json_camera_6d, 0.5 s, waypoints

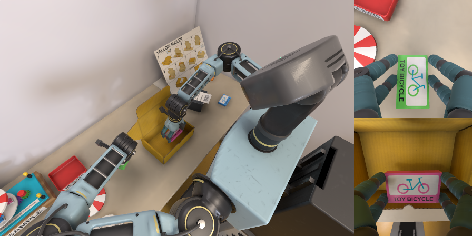R -19 70 844, -8 54 84, 66 -59 45, 79, tips 19 -47 131, 19 48 132, -19 48 131, -19 -47 131. L -273 178 743, -45 40 80, 34 -75 56, 44, tips 18 30 131, 19 -30 131, -19 -32 131, -19 31 131. Base. Camera 1595, 3 -60 -80
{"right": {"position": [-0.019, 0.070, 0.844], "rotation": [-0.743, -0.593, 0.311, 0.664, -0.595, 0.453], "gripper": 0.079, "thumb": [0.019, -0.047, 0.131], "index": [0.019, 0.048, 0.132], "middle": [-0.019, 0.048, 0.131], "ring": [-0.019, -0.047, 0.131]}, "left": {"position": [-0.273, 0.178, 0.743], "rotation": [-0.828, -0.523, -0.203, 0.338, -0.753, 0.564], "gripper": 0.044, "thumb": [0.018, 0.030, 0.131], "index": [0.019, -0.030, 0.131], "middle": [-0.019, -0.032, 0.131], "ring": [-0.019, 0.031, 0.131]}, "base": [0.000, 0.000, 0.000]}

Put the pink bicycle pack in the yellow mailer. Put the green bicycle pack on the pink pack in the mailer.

{"right": {"position": [-0.034, 0.111, 0.897], "rotation": [-0.741, -0.605, 0.292, 0.664, -0.591, 0.458], "gripper": 0.064, "thumb": [0.019, -0.039, 0.131], "index": [0.019, 0.035, 0.132], "middle": [-0.019, 0.033, 0.131], "ring": [-0.019, -0.034, 0.131]}, "left": {"position": [-0.214, 0.196, 0.725], "rotation": [-0.884, -0.451, -0.123, 0.307, -0.759, 0.574], "gripper": 0.044, "thumb": [0.019, 0.030, 0.131], "index": [0.019, -0.030, 0.131], "middle": [-0.019, -0.017, 0.128], "ring": [-0.019, 0.017, 0.128]}, "base": [0.000, 0.000, 0.000]}
